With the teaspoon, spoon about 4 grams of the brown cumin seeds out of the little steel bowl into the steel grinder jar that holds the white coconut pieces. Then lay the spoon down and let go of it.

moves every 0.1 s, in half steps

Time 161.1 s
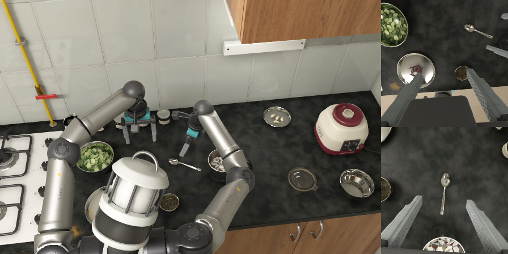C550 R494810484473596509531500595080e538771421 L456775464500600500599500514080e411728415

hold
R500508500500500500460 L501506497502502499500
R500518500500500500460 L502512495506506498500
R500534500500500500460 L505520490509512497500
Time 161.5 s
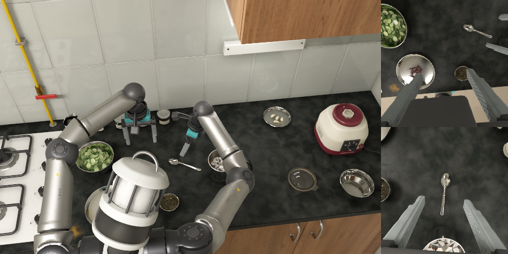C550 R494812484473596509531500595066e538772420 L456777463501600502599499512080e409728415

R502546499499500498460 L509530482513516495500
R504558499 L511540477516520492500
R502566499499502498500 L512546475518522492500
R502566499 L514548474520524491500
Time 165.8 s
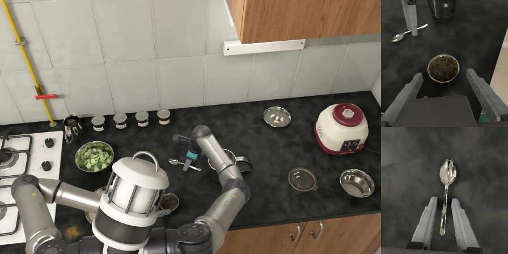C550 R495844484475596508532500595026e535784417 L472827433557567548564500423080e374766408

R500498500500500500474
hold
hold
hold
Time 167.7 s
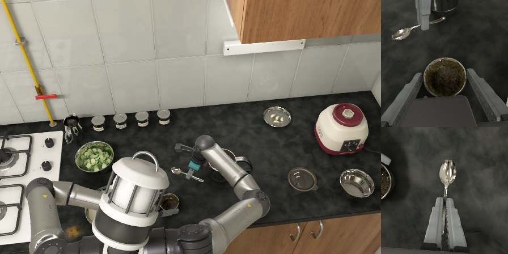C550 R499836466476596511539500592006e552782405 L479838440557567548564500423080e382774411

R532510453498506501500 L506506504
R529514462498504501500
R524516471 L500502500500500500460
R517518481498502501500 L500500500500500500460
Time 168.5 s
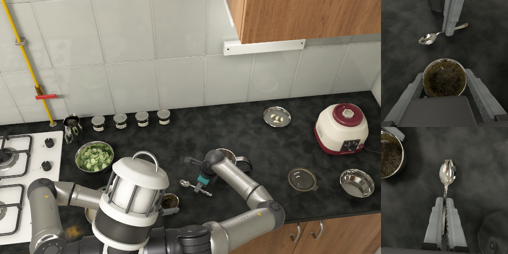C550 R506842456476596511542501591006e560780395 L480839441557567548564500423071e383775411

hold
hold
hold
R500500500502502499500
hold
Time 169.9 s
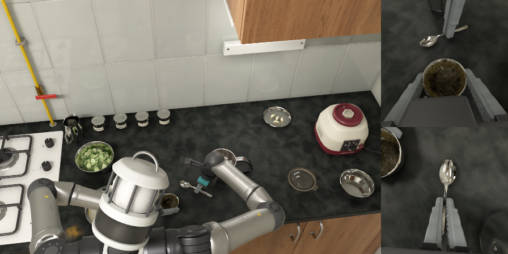C550 R506843456476596511543500590006e560781395 L480839441557567548564500423071e383775411

R500500500
hold
hold
hold
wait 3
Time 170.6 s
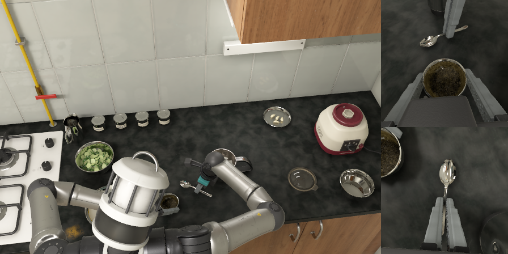C550 R506843456476596511543500590006e560781395 L480839441557567548564500423071e383775411

R500500500500500500516
hold
hold
hold
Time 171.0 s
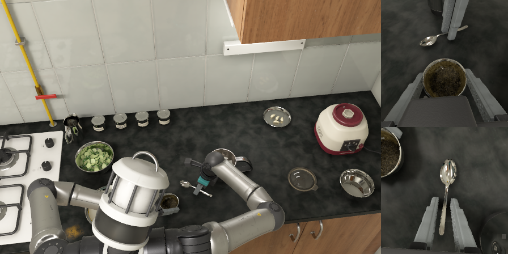C550 R506843456476596511543500590022e560781395 L480839441557567548564500423071e383775411

R500498500501500502500
R500494500503500509500
R500490500508500516500
R501490497510500524500
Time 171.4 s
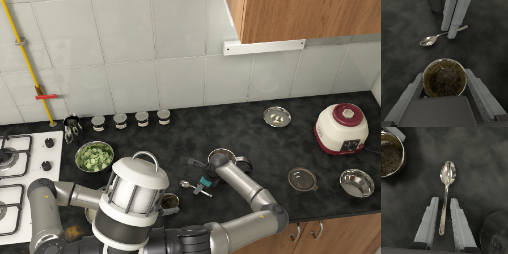C550 R506842456468593515542500591022e562780392 L480839441557567548564500423071e383775411

R499492498513500531500
R499494498516500533500
R501494497516500533500
R499494498514500535500
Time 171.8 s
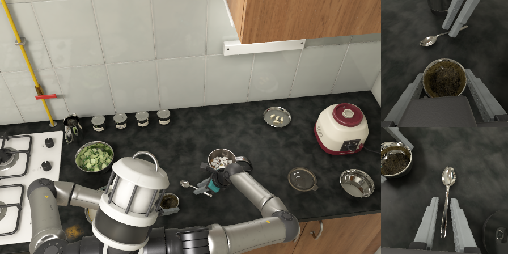C550 R506840455446580525542500591022e568775384 L480839441557567548564500423071e383775411

R502498499514500535500
R503498501515500531500
R503498501514500527500
R502498499510500524500
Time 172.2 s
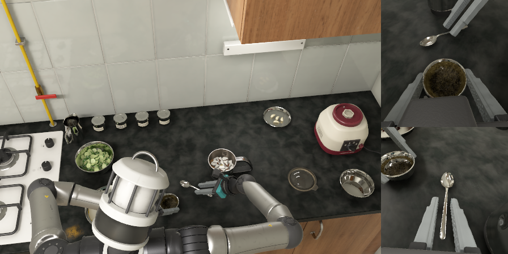C550 R507840455430564533542500591022e569774378 L480839441557567548564500423071e383775411

R500498500508500518500
hold
hold
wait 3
R501502497
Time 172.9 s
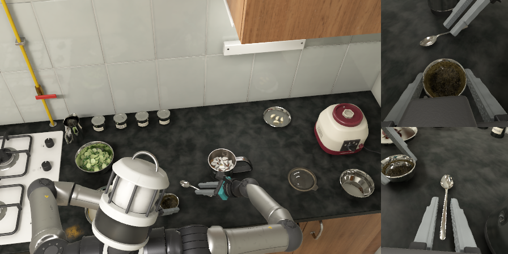C550 R507840456427559534542500591022e569776377 L480839441557567548564500423071e383775411

R504506499500502500500
R506510500
R502510499
R500510500
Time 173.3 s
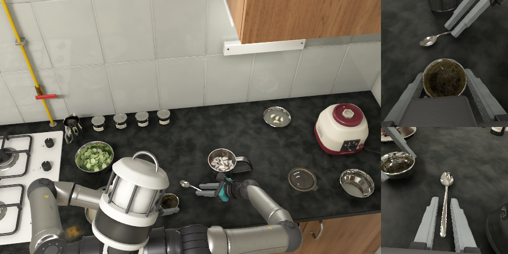C550 R508841455427559535543500590022e569777377 L480839441557567548564500423071e383775411

R500510500
R500510500
R500500500
hold
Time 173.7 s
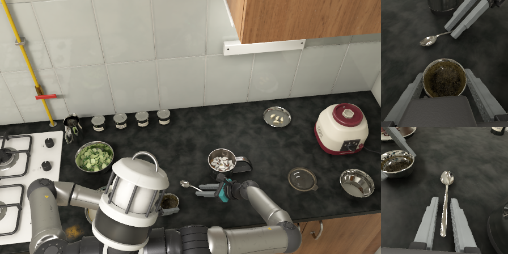C550 R508842455427559535543500590022e569778377 L480839441557567548564500423071e383775411

hold
hold
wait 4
R500498500500500500478
hold
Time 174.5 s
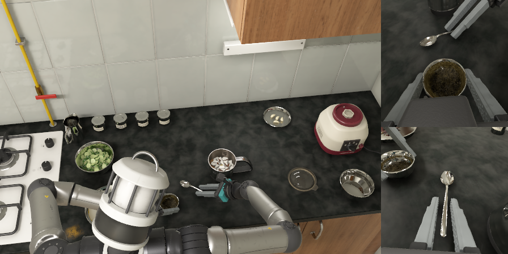C550 R508842455427559535543500590016e569777377 L480839441557567548564500423071e383775411

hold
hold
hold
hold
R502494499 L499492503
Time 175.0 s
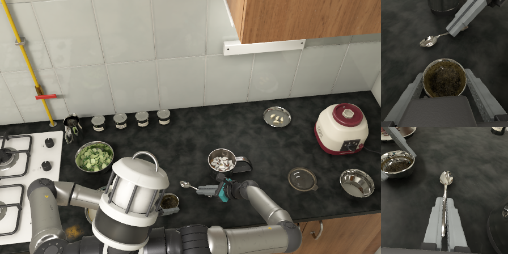C550 R508842455427559535543500590006e569777377 L480839441557567548564500423071e383775411

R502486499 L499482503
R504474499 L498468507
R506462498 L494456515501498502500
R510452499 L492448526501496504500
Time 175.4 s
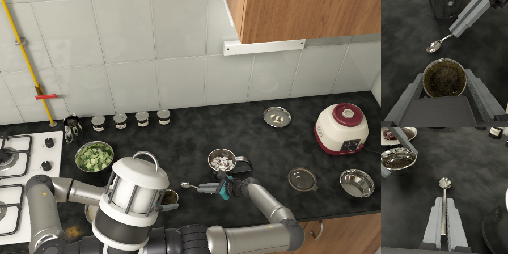C550 R509836455427559535543500590007e571773376 L479833442556567548565501424071e382769412

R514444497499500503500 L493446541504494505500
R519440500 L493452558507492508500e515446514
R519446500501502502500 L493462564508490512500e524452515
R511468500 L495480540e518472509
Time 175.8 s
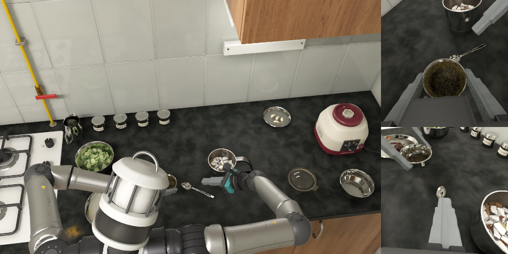C550 R512824455427558536544500590000e573760375 L478822454549568554569508428071e385758415

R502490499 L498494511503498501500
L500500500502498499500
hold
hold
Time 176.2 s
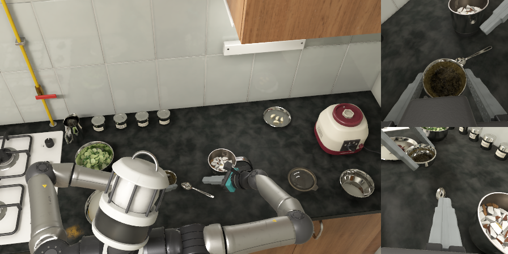C550 R512823455427558536544500590000e573759375 L478821455548568556570510429071e386758415

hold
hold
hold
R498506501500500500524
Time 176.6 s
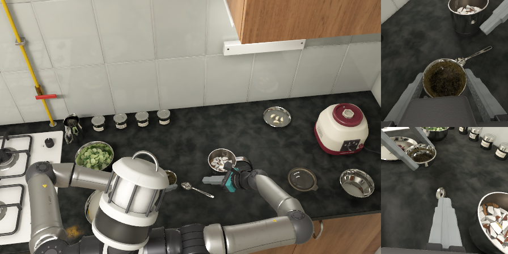C550 R512823455427558536544500590000e573759375 L478821455548568556570510429071e386758415

R496512499
R493522498500498500500
R490534497499496498500
R489538498499496498500
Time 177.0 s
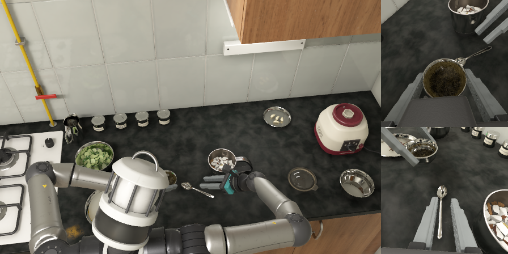C550 R511828454426558535543500590024e572764375 L478821455548568556570510429071e386758415

R489538500
R494534500500498500500
R496530499
R497526499
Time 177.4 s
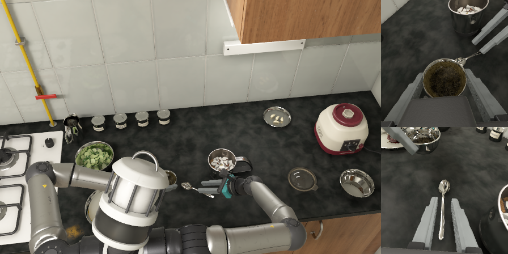C550 R510835454426558533541500591024e571772376 L478821455548568556570510429071e386758415

R499524498
R500518500499500498500
R500510500
hold
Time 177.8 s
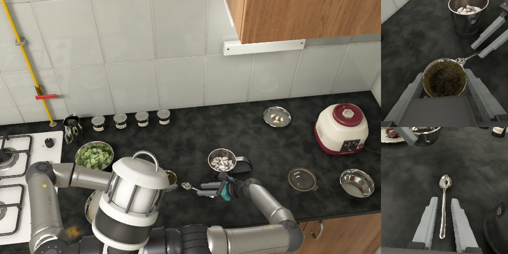C550 R509839454426559533541500591024e570775376 L478821455548568556570510429071e386758415

R500502500
hold
hold
hold
R504502501
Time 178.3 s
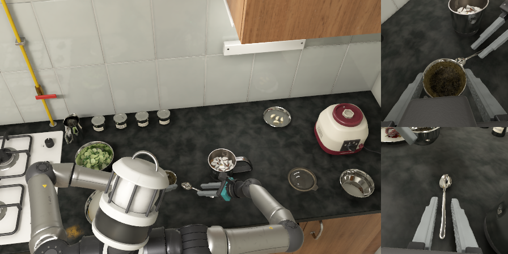C550 R509840454426559533541500591024e570775376 L478821455548568556570510429071e386758415

R507506502500502500500
R506510500
R502510499
R500510500
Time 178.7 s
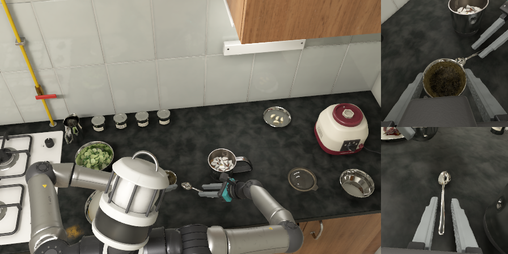C550 R511841454427559534542500591024e570776376 L478821455548568556570510429071e386758415

R500510500
R500510500
R500500500
hold
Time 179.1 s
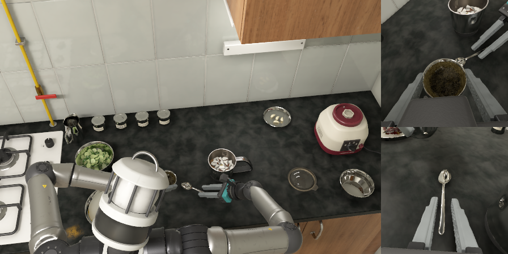C550 R511842454427559534542500591024e569777376 L477821455548568556570510429071e386758415

hold
hold
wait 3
R500498500500500500476
hold
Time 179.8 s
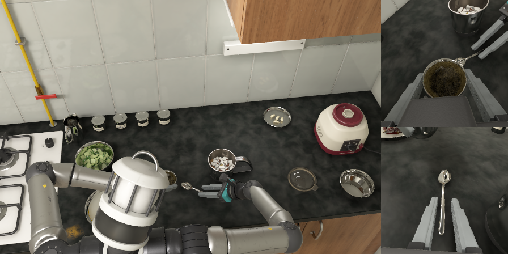C550 R511842454427559534542500591021e569777376 L478821455548568556570510429071e386758415

hold
hold
hold
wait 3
R500496500
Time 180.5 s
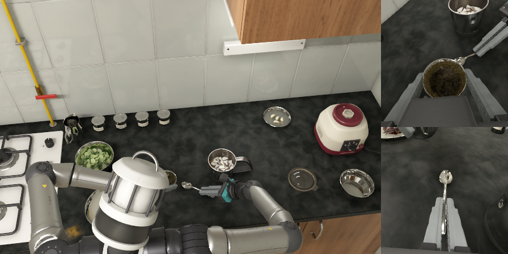C550 R511842454427559534542500591006e569777376 L478821455548568556570510429071e386758415

R500490500
R500482500
R500474500
R504466499 L500498506
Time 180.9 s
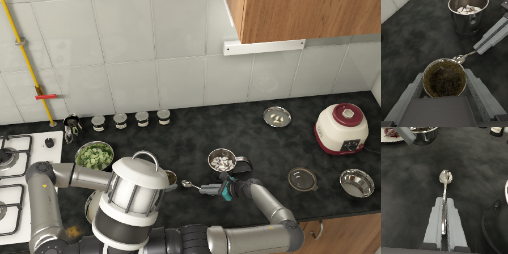C550 R511838454427559534542500591006e570774376 L478821455548568556570510429071e386758415

R506458500 L499494515503498501500
R509450501501500502500 L497488527504496505500
R511444502501502502500 L494482538505492507500
R513442502501502502500 L496478548507492508500
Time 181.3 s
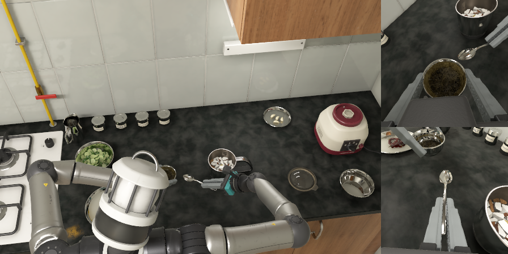C550 R512828455427559535543500590006e572764375 L477819461544568559572513432071e388755416

R513442502 L496476556508492512500
R515444506501502504500 L500476561512492515500e540470512
R513450508501504504500 L508476565513494519500
R510460516501504504500 L515478567514498523500
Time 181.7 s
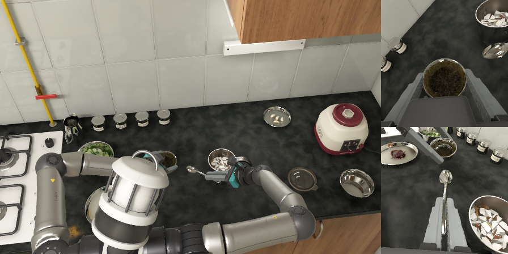C550 R515815456426557537545500590006e573751375 L477814474533567566573527437071e396749418

R505470521502504506500 L518478570517500524500
R504476528503506508500 L521478567519500525500
R503482533503508508500 L522478562520500527500
R501486534503508508500 L515484550517500526500e568488500
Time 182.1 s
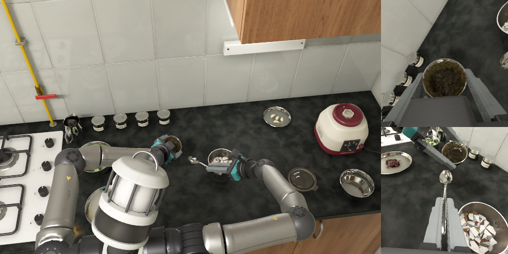C550 R516810461425553541548501588006e573755375 L482809489520563575566548442071e411747420

R499488534503508508500 L510490535517500524500e556492497
R497490533502508506500 L505492520517500524500
R492490532502508506500 L501496508516500522500
R485494531501506504500 L499498503516500522500
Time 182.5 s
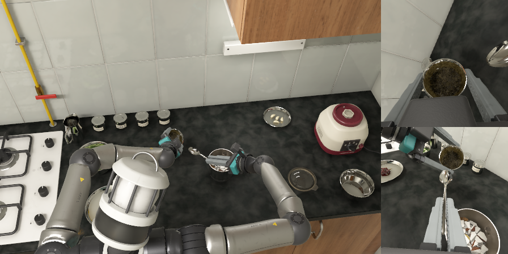C550 R515807469425548546553502585006e572764377 L483807494509556583555566449071e421746419

R480498528501504504500 L498500501514500523500e525510498
R473502526 L499500503514500523500e519524500
R468506524 L499500503514500523500e517530500
R469506521 L500500500514500523500e515530499
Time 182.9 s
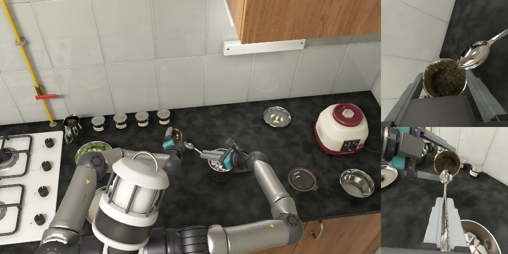C550 R510808474425547547555503584006e569773381 L483807494500547588542580457071e426750419

R474506516 L500500500515500520500e515532499
R482504510 L500500500515500518500e513528500
R487502506 L500502500510500518500e509526497
L500498500508500512500
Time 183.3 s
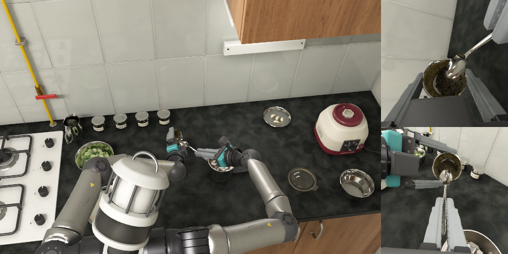C550 R506809477425547547555503584006e567776384 L482808494494538592530589466071e429757419

L500500500505500507500e499514498
R500502500 Le500512500
L498500501
hold
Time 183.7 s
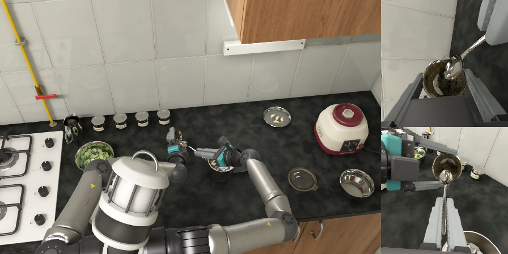C550 R506809477425547547555503583006e567776384 L482808494493536593527591467071e429759418

hold
hold
L500500500
hold
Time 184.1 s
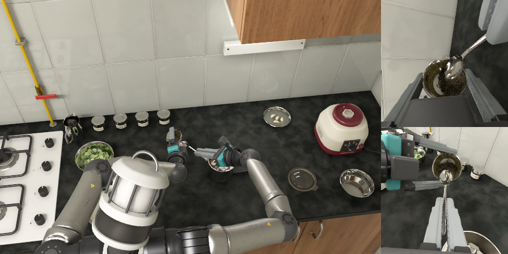C550 R506809477425547547555503583006e567776384 L482808494493536593527591467071e429758418

hold
hold
hold
hold
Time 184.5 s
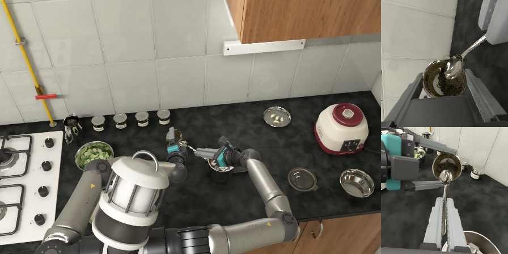C550 R506809477425547547555503583006e567776384 L482808494493536593527591467071e429758418

R502498499499500496500
R502496499495500491500
R500492500491498486500
R499490498490498482500
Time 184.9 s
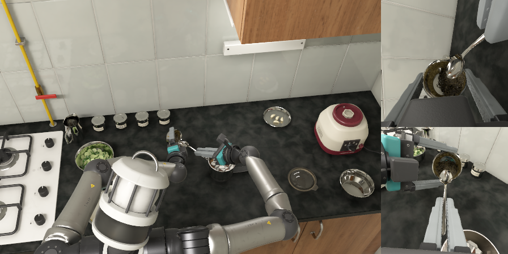C550 R506808477428553545555503584006e567774386 L482808494492536593527591467071e429758418

R501488497486500477500
R504484499482500472500
R501484502481500471500
R499484504481500471500
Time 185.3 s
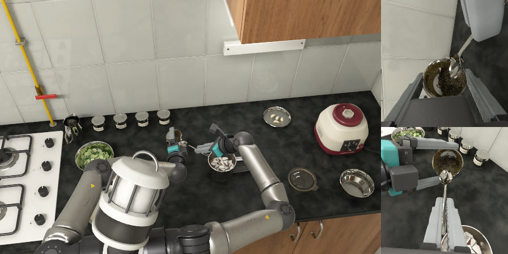C550 R506805477440571537555503583006e565772392 L482808494492536593527591467071e429758418

R499484503481500471500
R497482503483500470500
R496484506483500470500
R496486506481500471500
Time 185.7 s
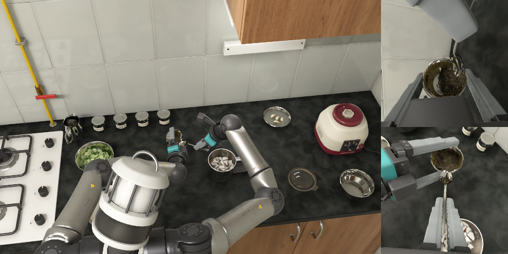C550 R505801478457586526556502583006e557770404 L482808494492536593527591467071e429758418

R495488504484500474500
R494488502488500479500
R496492501491500486500
R497496503495500491500
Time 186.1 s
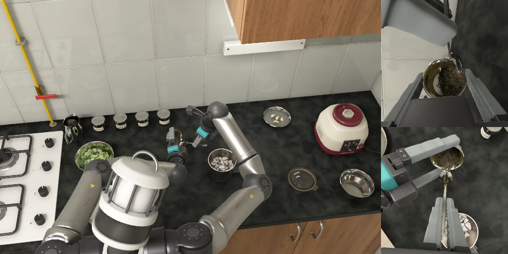C550 R504799478471594517556502583006e550767413 L482808494493536593527591467071e429758418

R499498503
R500498500499500498500
hold
hold
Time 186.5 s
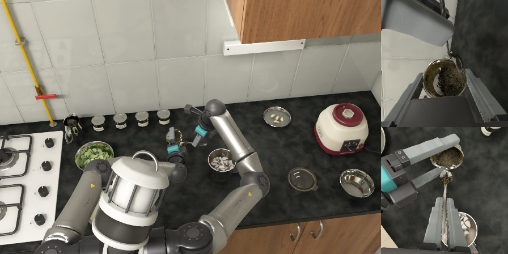C550 R504799479474595516556502583006e548766414 L482808494493536593527591467071e429758418

R496502501499500498500
R492502503497500497500
R489502506495500493500
R486504509494500489500
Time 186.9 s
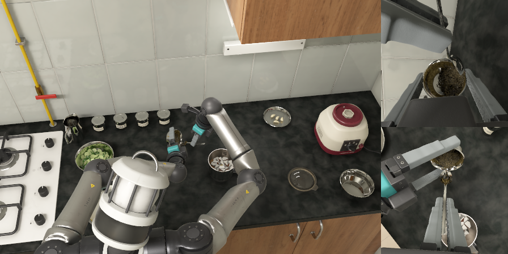C550 R503799480477597513556502582006e546766416 L482808494492536593527591467071e429758418

R484504510494500489500
R484502510495500493500
R486504509
R486504509
